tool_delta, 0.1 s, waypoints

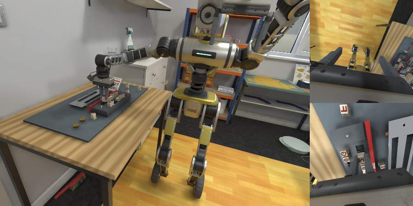R -259 405 865, 0 100 0, -95 0 31, 17. L 230 27 495, 0 100 0, -95 0 31, 110. Base. Camera 491, 4 43 90, 100 -9 0

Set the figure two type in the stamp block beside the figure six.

R500500508500500501496 L500499500
